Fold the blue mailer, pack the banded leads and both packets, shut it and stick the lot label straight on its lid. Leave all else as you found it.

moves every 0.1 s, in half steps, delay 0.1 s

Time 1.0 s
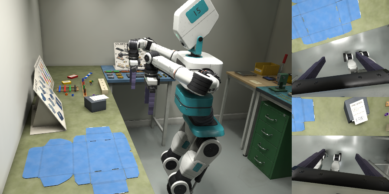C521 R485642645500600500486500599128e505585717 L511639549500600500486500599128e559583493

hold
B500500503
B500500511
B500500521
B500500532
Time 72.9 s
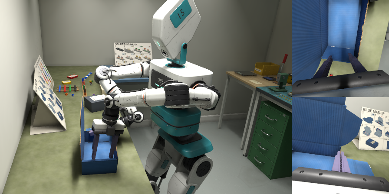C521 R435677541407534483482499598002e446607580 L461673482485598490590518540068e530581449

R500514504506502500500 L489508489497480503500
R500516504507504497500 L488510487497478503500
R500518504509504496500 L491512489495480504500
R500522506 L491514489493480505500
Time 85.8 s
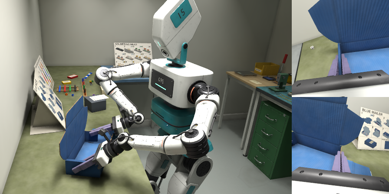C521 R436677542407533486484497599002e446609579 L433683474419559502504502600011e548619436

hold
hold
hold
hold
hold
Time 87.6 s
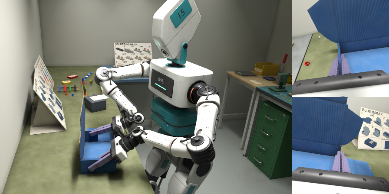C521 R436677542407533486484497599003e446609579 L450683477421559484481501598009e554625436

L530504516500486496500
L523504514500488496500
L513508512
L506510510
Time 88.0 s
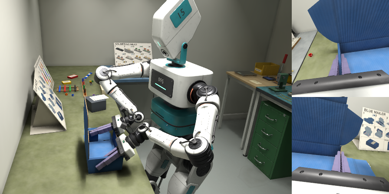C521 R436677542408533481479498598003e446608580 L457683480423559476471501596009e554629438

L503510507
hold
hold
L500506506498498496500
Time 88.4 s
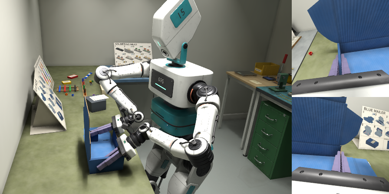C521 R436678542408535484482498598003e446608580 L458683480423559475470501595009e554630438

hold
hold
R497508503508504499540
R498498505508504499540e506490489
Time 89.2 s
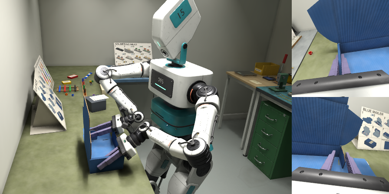C521 R436677542407535487484495599042e446606579 L458683481424559475469501595009e553630438

R501504493501496491500
R504506483501492480500
R507506475499488472500
R510508472498486468500e483460544
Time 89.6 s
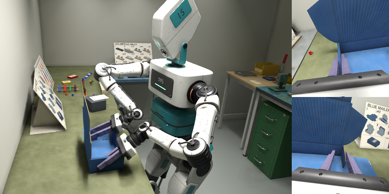C521 R437678540412544483480497598046e445604581 L458683481424559475469501595009e553630438

R509508470497488467500e486458545
R510508472496488465500
R509508475496490465500
R507508475494494464500
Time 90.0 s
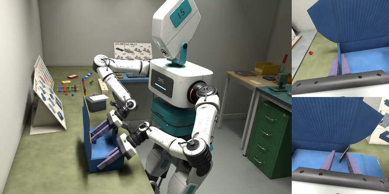C521 R439679534428565474471506596046e442595592 L458683481424559474469501595009e553630438

R505508474494496464500
R500506474494494464500
R496506476494494466500
R495506476495494472500e498492533
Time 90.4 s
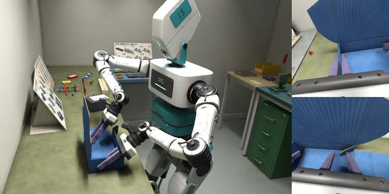C521 R440681528449580469471518594046e440592605 L458683481424559474469501595009e553630438

R496504484496496484500
hold
hold
R502500504501500497500
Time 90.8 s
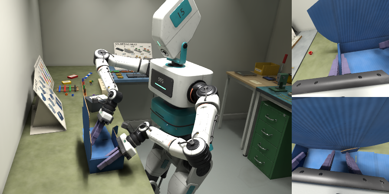C521 R439681526458584466471523593046e439591610 L458683481424559474468501595009e552630438

R509500522507498491500
R517494541513496484500
R517480558517496478500
R517466567520494475500
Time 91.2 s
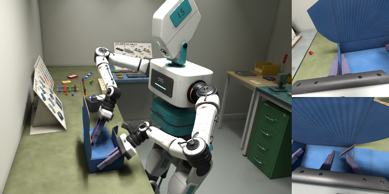C521 R442680532467590471471519594046e440589614 L458683481424559474469501595009e552630438

R526460574521494472500
R536458578520496470500
R546460581518496471500e519478561
R555466577516496472500
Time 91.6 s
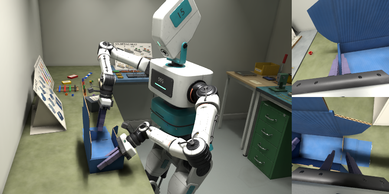C521 R448671548488598483471513595046e442582628 L458683481424559474469501595009e552630438

R570480566515496472500
R584494552513496473500
R589506543512498476500e502504510
R585518539508498477500e501508508
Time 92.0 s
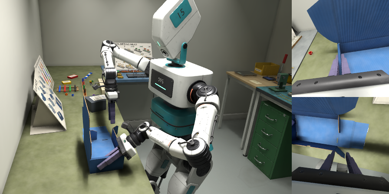C521 R465667561508599492470510595046e445582638 L458683481424559474469501595009e553630438

R553548528503498486500
R516576517498500496500
R486580514499500507500
R467566516501502517500
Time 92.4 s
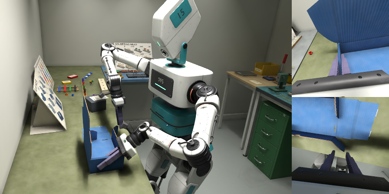C521 R474679567515599494470511595046e445587639 L458683481424559474469501595009e553630438

R450540516504502526500
R438518512506502530500e497488482
R426506494501502519500
R421504472493500505500
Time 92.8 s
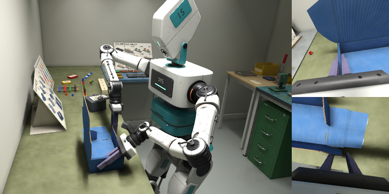C521 R462687570497600496470503595046e443589637 L458683481424559474469501595009e552630438

R437504446493500494500
R462502423495500489500
R501500413499500487500e482500419
R533500422504500488500e486500408
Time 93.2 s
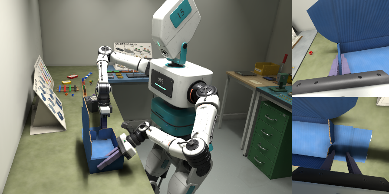C521 R451688557502600493471508595045e442590632 L457683481424559473468501595009e552630439

R546500442505500491500e492500423
R545500467505500496500
R528498484504500498500
hold
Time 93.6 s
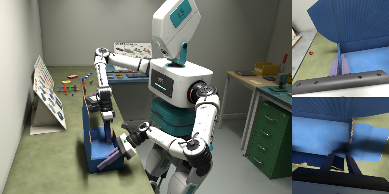C521 R460688546507600497471505595045e439590615 L457683480424559474469501595009e553630438

hold
hold
hold
hold
R500502500
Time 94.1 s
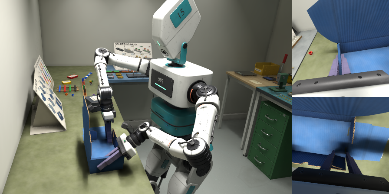C521 R460688545508600497471505596046e439589614 L458683481424559474469501595009e553630438

R496500502
R477492514496500502500
R457480526493500505500 L500506500
R452456537496500506500
R459430536500500506500
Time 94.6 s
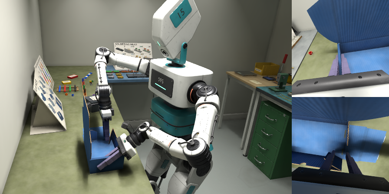C521 R455685548506600494471507595046e440589620 L458683481424559474469501595009e553630438

R476412514501500508500e517454530
R492410486499500507500e514452503
R500434448496500510500e508460466
R500462420491502515500e503470438
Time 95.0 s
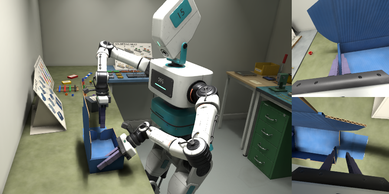C521 R450668551500600493470507595046e443580628 L457683481424559474469501595009e553630438

R501480424493502514500
R501486445494500511500
R501494471
hold
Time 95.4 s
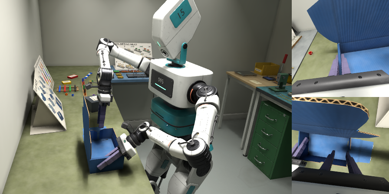C521 R450662537490599489470508595046e444575616 L457683481424559474469501595009e552630438

hold
hold
hold
hold
R501500502
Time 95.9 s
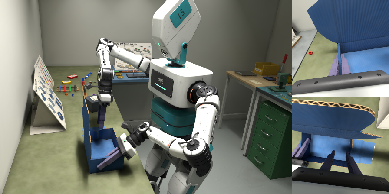C521 R450661535490599488470509595046e444575615 L457683481424559474469501595009e553630438

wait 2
R500500500
hold
R501500497500502500495 L502506499498500496504
R501500482498502501500
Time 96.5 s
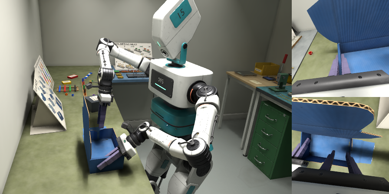C521 R450661536490599488470509595046e444575615 L457683481424559474469501595009e553630438

R504498462499500503495
R506498437497498503495
R509500416495500504495
R509500406495500504500e514498414
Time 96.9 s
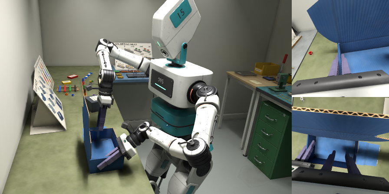C521 R451661525488598486470510595041e444575608 L458683481424559474469501595009e553630438

R508498399495500504495
R510498399496500506495
R510500399494500507500
R509498397493500505495e534514419
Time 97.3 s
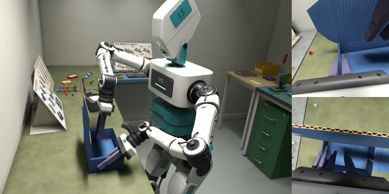C521 R453661503484597484470511595030e448576588 L458683481424559474469501595009e552630438

R508502399493500505500e539516421
R509520412494500507495e538526428
R505538429e530538442
R500546459496500502495e516532465
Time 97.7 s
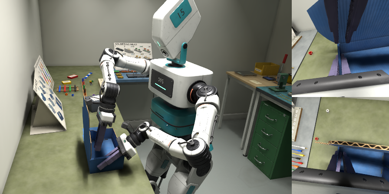C521 R456663482481596480470513594020e456581570 L458683481424559474469501595009e552630438

R498544486 L500506500
R497536499496500502495 L500508500
R501528502 L500510500
R500532500500500500497 L500514500
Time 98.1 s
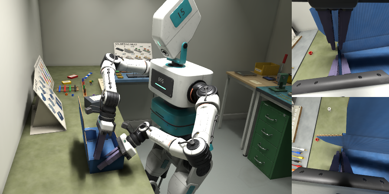C521 R455670479480595478470515594011e458586565 L458683481424559474469501595009e552630438

R500540500 L500516500
R501548497502498499497 L500518500
R501552497 L500522500
R502552495 L499522503498500496504
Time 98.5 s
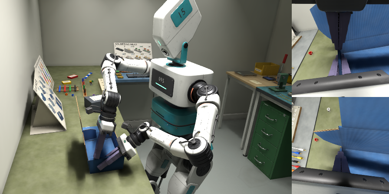C521 R455671480478595479470514594000e458587565 L458683481424559475469501595009e553630438

hold
R503540492
R503530492
R503522492 L500520500
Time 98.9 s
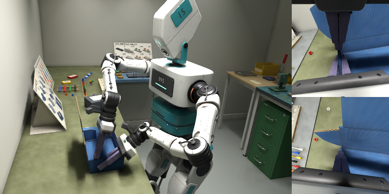C521 R455671480479595479470514594000e458587565 L458683481424559474469501595009e553630438

R503518490 L500518500
R503516490
hold
hold
L500508500500498496510
